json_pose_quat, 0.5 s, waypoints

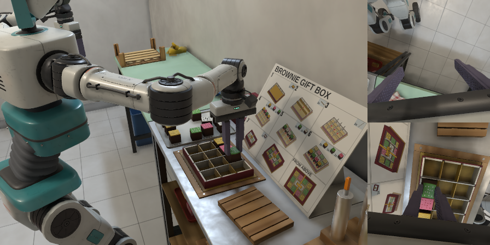R 392 -488 63, 0 0 -100, -89 46 0, 29. L 330 290 237, 0 0 -100, 0 100 0, 128. Base. Camera -307 -999 620, 62 64 -47, 69 -72 -8
{"right": {"position": [0.392, -0.488, 0.063], "rotation": [0.001, 0.521, -0.854, 0.001], "gripper": 0.029}, "left": {"position": [0.330, 0.290, 0.237], "rotation": [0.001, 0.000, -1.000, 0.001], "gripper": 0.128}, "base": [0.000, 0.000, 0.000]}

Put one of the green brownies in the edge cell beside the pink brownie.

{"right": {"position": [0.392, -0.488, 0.044], "rotation": [0.000, 0.521, -0.854, 0.001], "gripper": 0.038}, "left": {"position": [0.330, 0.291, 0.237]}}
